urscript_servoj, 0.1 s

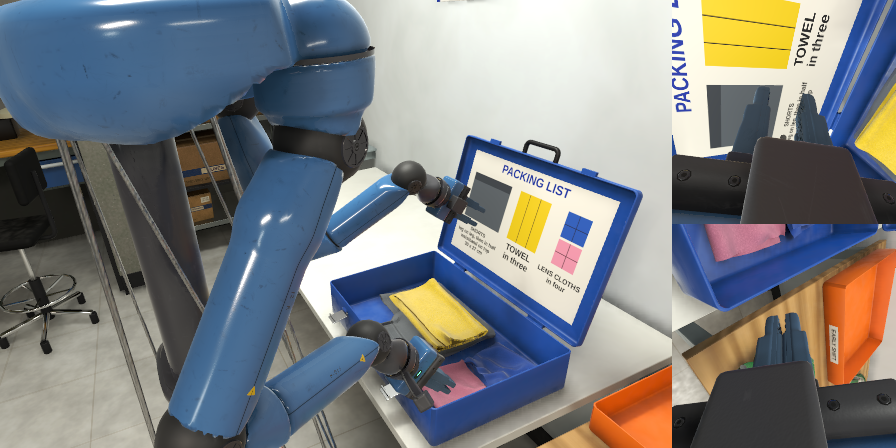R joints -26 -46 128 -27 -44 -50, 301 -188 183, 70 -2 -71, 71 -1 70, 5. L joints -22 4 121 -17 -73 -72, 579 77 362, 81 -3 -59, -59 1 -81, 27. Torso joints 837. Base. Camera -121 -724 850, 35 83 -43, 91 -42 -7
servoj([-0.4485, -0.8094, 2.2387, -0.4763, -0.7702, -0.8709]) # right
rq_move(242) # right
servoj([-0.3885, 0.0725, 2.1087, -0.2908, -1.2813, -1.2592]) # left
rq_move(183) # left
set_torso([0.837])
set_base([0.000, 0.000, 0.0000])

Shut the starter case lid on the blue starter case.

servoj([-0.4635, -0.8349, 2.2388, -0.5062, -0.7451, -0.8298]) # right
rq_move(255) # right
servoj([-0.3739, 0.0791, 2.1064, -0.2881, -1.2674, -1.2755]) # left
